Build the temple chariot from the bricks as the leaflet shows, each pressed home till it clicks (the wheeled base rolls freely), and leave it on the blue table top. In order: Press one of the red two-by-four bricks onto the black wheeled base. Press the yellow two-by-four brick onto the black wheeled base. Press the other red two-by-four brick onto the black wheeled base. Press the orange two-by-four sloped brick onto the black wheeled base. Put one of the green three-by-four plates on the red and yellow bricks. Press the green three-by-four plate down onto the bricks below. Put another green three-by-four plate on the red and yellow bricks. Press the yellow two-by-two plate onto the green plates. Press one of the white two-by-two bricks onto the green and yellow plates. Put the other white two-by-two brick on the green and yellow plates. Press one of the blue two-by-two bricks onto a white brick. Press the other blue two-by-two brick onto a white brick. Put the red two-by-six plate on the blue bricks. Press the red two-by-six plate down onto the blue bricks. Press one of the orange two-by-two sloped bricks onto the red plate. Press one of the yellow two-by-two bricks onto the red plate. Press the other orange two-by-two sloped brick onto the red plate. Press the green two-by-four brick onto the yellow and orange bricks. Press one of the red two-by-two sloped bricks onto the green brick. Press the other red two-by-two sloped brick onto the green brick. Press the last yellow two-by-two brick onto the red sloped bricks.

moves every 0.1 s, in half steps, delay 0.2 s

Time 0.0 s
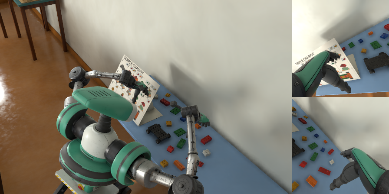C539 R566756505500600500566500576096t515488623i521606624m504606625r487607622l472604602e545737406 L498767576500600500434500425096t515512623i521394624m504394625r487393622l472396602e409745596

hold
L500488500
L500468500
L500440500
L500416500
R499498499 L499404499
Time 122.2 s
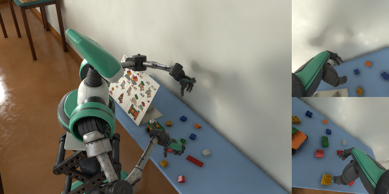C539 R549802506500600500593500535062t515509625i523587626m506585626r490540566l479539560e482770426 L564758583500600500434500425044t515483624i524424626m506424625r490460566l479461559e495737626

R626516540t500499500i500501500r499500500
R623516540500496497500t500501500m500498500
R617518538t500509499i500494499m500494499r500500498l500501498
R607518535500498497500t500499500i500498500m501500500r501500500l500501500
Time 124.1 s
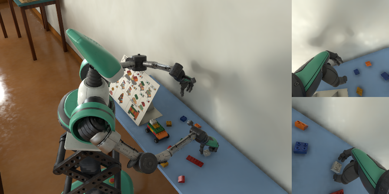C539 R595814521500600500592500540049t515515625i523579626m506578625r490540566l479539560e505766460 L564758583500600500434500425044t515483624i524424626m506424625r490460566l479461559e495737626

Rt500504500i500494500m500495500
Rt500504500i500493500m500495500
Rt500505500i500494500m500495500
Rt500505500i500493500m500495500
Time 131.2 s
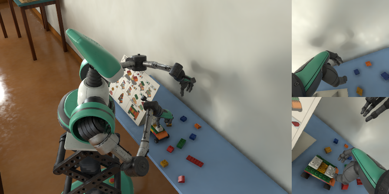C539 R537794553500600500582500558054t515512624i523581625m506581625r490541560l479540555e497775461 L564758583500600500434500425044t515483624i524424626m506424625r490460566l479461559e495737626

R616540493503470500500r500499505l500500502
R616540493501470498500r500500502
R611540492501472498500r500500501
R600540493501476498500l500500501
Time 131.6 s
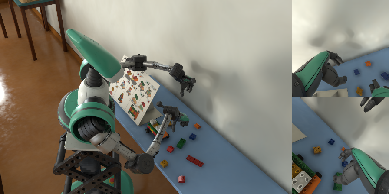C539 R560800552499600500568501573058t515510624i523584625m506583625r490540565l478540558e503769462 L564758583500600500434500425044t515483624i524424626m506424625r490460566l479461559e495737626

R583538494501480498500
R558534496501486498500
R534530497501492498500
R514518499500496497500l501499501
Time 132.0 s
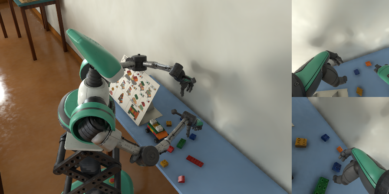C539 R577808551499600500557501582058t515510624i523584625m506583625r490540566l478540559e508764469 L564758583500600500434500425044t515483624i524424626m506424625r490460566l479461559e495737626

hold
hold
R498502499500500500500
hold
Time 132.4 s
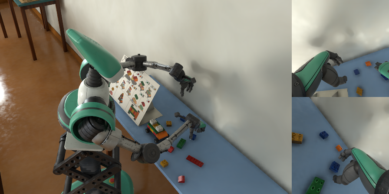C539 R579810551500600500555500583058t515510624i523584625m506583625r490540566l479539560e508764471 L564758583500600500434500425044t515483624i524424626m506424625r490460566l479461559e495737626

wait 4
R499498502
hold
hold
hold
R502512504t500505500i500495500m500495500
R503526505
R502532504i500495500m500495500
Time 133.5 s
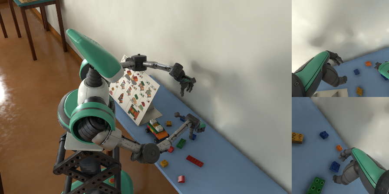C539 R579810551500600500555500583058t515510624i523583625m506583625r490540566l479539560e508764471 L564758583500600500434500425044t515483624i524424626m506424625r490460566l479461559e495737626

R502526501t500504500i500495500m500495500
R500516500t500504500i500495500m500495500
Rt500504500i500496500m500495500
Rt500504500i500496500m500495500
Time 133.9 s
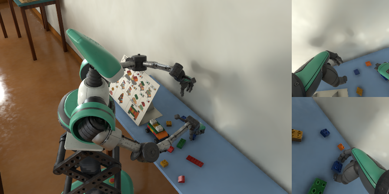C539 R579815552500600500555500583047t515515624i523578625m506577625r490540566l479539560e507764473 L564758583500600500434500425044t515483624i524424626m506424625r490460566l479461559e495737626

Rt500504500i500496500m501495500
Rt500504500i500496500m501495500
Rt500505500i500496500m500495500
Rt500505500i500496500m500495500
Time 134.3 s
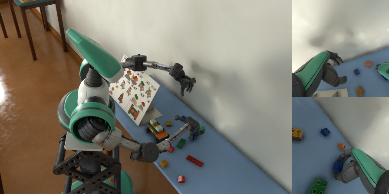C539 R579816552500600500555500583035t515521624i523571625m506569625r490540566l479539560e507765473 L564758583500600500434500425044t515483624i524424626m506424625r490460566l479461559e495737626

Rt500501500i500496500m499500500
Rt500499500i500496501
R500496500t500506499i500499500m500497499
R497478500t502519495i499494498m500491497r500500498l500500498
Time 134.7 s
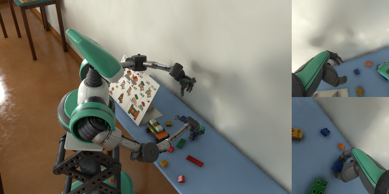C539 R579816552500600500555500583030t515522625i524567625m506567626r490540566l479539560e507765473 L564758583500600500434500425044t515483624i524424626m506424625r490460566l479461559e495737626

R492456501500502500500t503529491i499489496m500487495r500500497
R469436508500506500500t503531489i498486495m499485494l501500497
R440430515500512500500m499484494r500500497
R407440524500518500500r500500497l501501497e487518466
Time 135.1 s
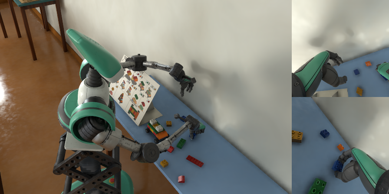C539 R578811552500600500556500583026t515525624i524567625m506566625r490540564l479539558e507764470 L564758583500600500434500425044t515483624i524424626m506424625r490460566l479461559e495737626

R387454528500522500500r500500497
R374466532499524502500r500500497l500500498
R370470534499526502500r500500497l500500498
R368472533499526502500
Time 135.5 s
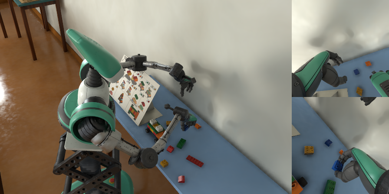C539 R560799557501600500566499575026t515526624i523567625m506566625r491540560l479540555e503769465 L564758583500600500434500425044t515483624i524424626m506424625r490460566l479461559e495737626

R369474531500526500500
R378476530500524500500t502529490r499501499l500501498
R393484528499520502500
R422498521499514502500e486512530
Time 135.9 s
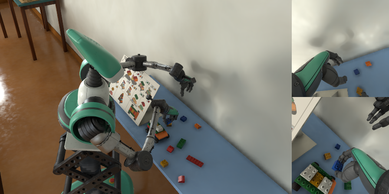C539 R534794563501600501579499562026t515526624i523567625m506566625r491540558l479540553e497775469 L564758583500600500434500425044t515483624i524424626m506424625r490460566l479461559e495737626

R453510513499510502500r500501499l500501499
R478512505
hold
Rr500502499
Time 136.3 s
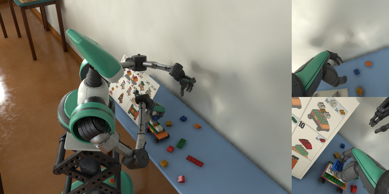C539 R520794566500600500584500554026t515526624i523567625m506566625r490541557l478541551e495778474 L564758583500600500434500425044t515483624i524424626m506424625r490460566l479461559e495738626

hold
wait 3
R497502500498496499500
R496506499498492496500
R496506499498492496500
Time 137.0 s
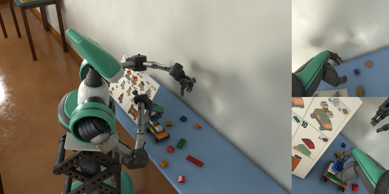C539 R519794567500600500584500554026t515526624i523567625m506566625r490543556l478542551e495778474 L564758583500600500434500425044t515483624i524424626m506424625r490460566l479461559e495737626

R498506499500494497500
R500504500
R500506500
hold
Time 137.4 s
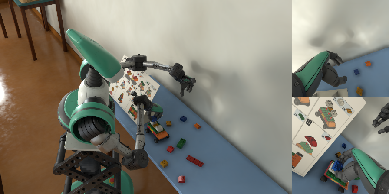C539 R519796566502600499582499558026t515526624i523567625m506566625r490543556l478542551e495778472 L564758583500600500434500425044t515483624i524424626m506424625r490460566l479461559e495737626

R500504500
R497502497
R495504496
R497504497t501529490i499486496m500484493
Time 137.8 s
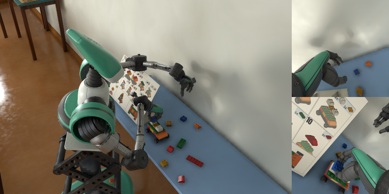C539 R519797567502600499581499558026t515526624i523567625m506566625r490543556l478542551e495778472 L564758583500600500434500425044t515483624i524424626m506424625r490460566l479461559e495737626

R500506500
R500512500
R500520500
R501524498
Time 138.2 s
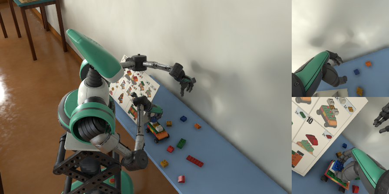C539 R519797566503600500581498558025t515525624i524566625m506566625r490543556l478542551e494778472 L564758583500600500434500425044t515483624i524424626m506424625r490460566l479461559e495737626

R501528498
Rt503530489i498487496m499486494
hold
R501518496
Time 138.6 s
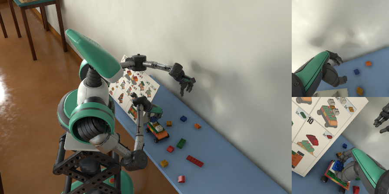C539 R519797567503600500581497558025t515525624i524566625m506565624r490543556l478542551e494778472 L564758582500600500434500425044t515483624i524424626m506424625r490460566l479461559e495737626

R501510496
hold
R501510498
hold
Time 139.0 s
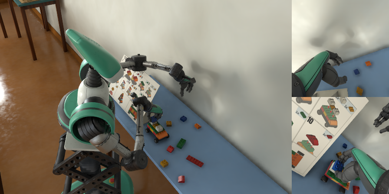C539 R519797567503600500581498558025t515525624i523566625m506566624r490543556l478542551e494778472 L564758583500600500434500425044t515483624i524424626m506424625r490460566l479461559e495738626

hold
hold
R501502498t502525492i499489497m500488496
R501494498t502521494i499491498m500490497
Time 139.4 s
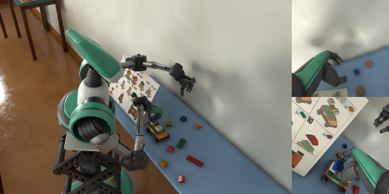C539 R519797567503600500581498558025t515525624i523566625m506565624r490543556l478542551e494778472 L564758583500600500434500425044t515483624i524424626m506424625r490460566l479461559e495737626

R500490500t502519495i500492498m500490497
R500488500t501517496i500493498m500491497
Rt501515496
Rt501515497i499494499m500492498
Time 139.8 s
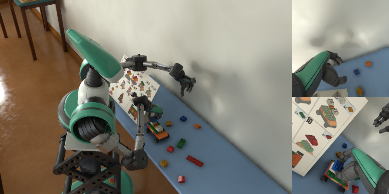C539 R519796566502600499582499558026t515525624i524567625m506566625r490543556l478542551e495778472 L564758583500600500434500425044t515483624i524424626m506424625r490460566l479461559e495738626

Rt501514497i499495499
hold
hold
Rt501513497m499493497
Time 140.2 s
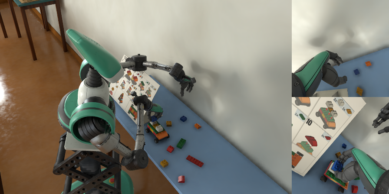C539 R519795566502600499582499558027t515525624i524567625m507566626r490543556l478542551e495778472 L564758583500600500434500425044t515483624i524424626m506424625r490460566l479461559e495737626

hold
hold
R500500500500502497500i499495499
R500502500
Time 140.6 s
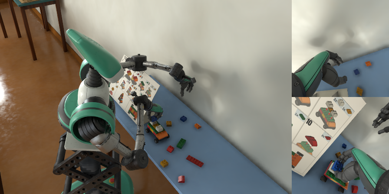C539 R519795566502600499581499558027t515525624i524567625m506566625r490543556l478542551e495778472 L564758583500600500434500425044t515483624i524424626m506424625r490460566l479461559e495737626

R500502500498502496500
R501502498500502497500
R501502498500502497500
R500504500
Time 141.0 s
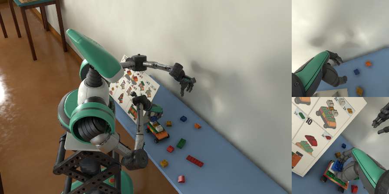C539 R519796566505600499582497557027t516525624i523567625m506566625r490543556l478542551e495778473 L564758583500600500434500425044t515483624i524424626m506424625r490460566l479461559e495737626

R500504500
R500504500
R497504497
R494502498
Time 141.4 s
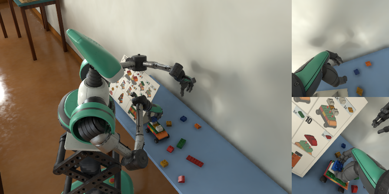C539 R519796566505600498583497556027t516525624i523567625m506566625r490543556l478542551e494778472 L564758583500600500434500425044t515483624i524424626m506424625r490460566l479461559e495737626

R497504497
R500504500
R500506500
R500508500
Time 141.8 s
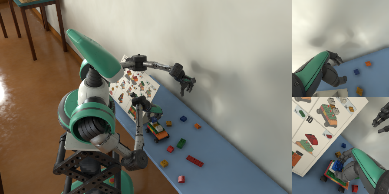C539 R519797566505600499583496556027t515525624i523567625m506566625r490543556l478542551e494778472 L564758583500600500434500425044t515483624i524424626m506424625r490460566l479461559e495737626

hold
hold
hold
R500512500t501515497i500493498m500491497
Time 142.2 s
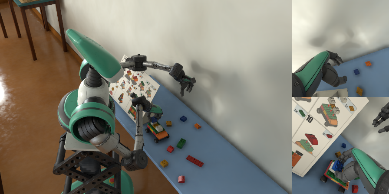C539 R519797566505600499582496556027t515525624i523567625m506566625r490543556l478542551e494778472 L564758583500600500434500425044t515483624i524424626m506424625r490460566l479461559e495737626

R498516499t502524493i499489497m500487495r500500501l500500501
R498520499t503530490i499487496m500484494
R500520497
Ri498487496r500500499
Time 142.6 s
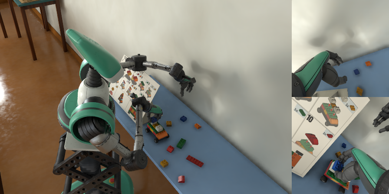C539 R519798566506600499582496556026t515525624i524567625m506566625r490543556l478542551e494779472 L564758583500600500434500425044t515483624i524424626m506424625r490460566l479461559e495737626

Rl500500499
R501510498
R501502498
hold
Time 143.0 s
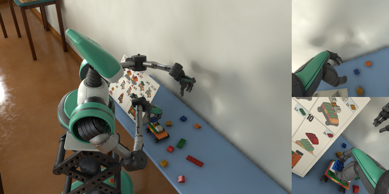C539 R519798566506600499582496556025t515526624i523567625m507566625r490543556l478542551e494779472 L564758583500600500434500425044t515483624i524424626m506424625r490460566l479461559e495738626

R498502499
R498502499
hold
hold
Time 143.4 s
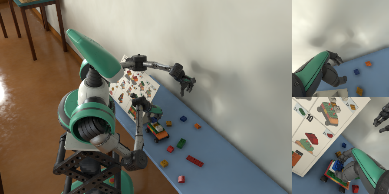C539 R519798566505600498583496556026t515526624i523567625m507566625r490543556l478542551e494779472 L564758583500600500434500425044t515483624i524424626m506424625r490460566l479461559e495738626

Le499484507
Le497458516
Rm499484493 L500498500e495436522
Le493430518
Le493430515
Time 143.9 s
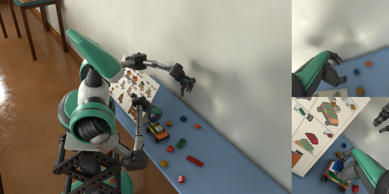C539 R519798566505600498583497556026t515526624i523567625m507566625r490543556l478542551e494779472 L564758583500600500434500425044t515483624i524424626m506424625r490460566l479461559e494730628

L500498500498500499500e492426509
Le492430506
L500496500e492430501
Le493434496
